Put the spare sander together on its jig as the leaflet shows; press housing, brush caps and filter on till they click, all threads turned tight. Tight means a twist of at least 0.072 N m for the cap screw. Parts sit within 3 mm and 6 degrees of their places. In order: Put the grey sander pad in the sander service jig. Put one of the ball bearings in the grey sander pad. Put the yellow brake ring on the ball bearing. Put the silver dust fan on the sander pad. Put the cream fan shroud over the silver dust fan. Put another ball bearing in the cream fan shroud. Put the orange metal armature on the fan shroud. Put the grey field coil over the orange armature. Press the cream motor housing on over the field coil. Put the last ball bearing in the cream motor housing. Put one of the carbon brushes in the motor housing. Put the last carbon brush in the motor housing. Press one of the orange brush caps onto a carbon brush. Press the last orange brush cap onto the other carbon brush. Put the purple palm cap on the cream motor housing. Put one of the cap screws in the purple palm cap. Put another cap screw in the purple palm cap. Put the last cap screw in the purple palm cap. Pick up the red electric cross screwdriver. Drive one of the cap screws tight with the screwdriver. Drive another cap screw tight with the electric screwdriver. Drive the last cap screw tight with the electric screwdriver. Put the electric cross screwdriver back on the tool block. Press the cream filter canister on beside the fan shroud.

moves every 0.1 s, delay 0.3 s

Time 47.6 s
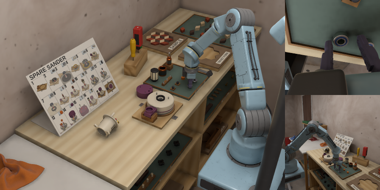C536 R558773643500600500506500600042e596662602

R500500500500500500460
R500500500500500500460
R500500500500500500466
hold
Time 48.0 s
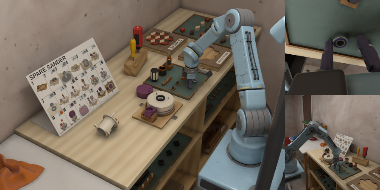C536 R558773643500600500506500600039e596662602

hold
R499499500
R498492499
R497482497
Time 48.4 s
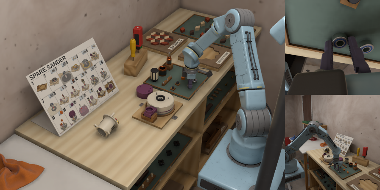C536 R558773643500600500506500600027e596662602

R491474489
R482471480
R473474471
R468480466
